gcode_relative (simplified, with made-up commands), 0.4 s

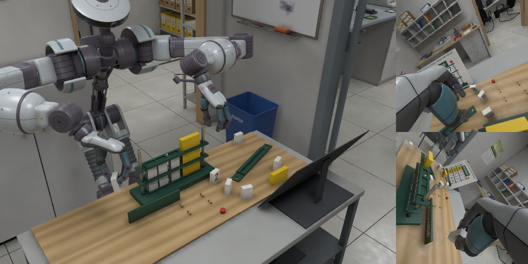R 720 -284 228, 29 -8 -95, 59 80 12, 14, tips 23 39 153, 31 73 155, 6 74 155. L 695 154 265, 3 2 -100, -98 -20 -3, 32, tips 21 -31 153, 30 -84 154, 6 -84 155. Base. Camera 1683 -666 988, -69 52 -51, 60 80 0

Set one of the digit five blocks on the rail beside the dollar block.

T1 G91 G1 X-10.1 Y68.9 Z3.8 A1.5 B-0.1 C29.3 S0.2
T2 G91 G1 X44.2 Y78.8 Z-49.6 A-0.4 B0.2 C5.3 S32.8
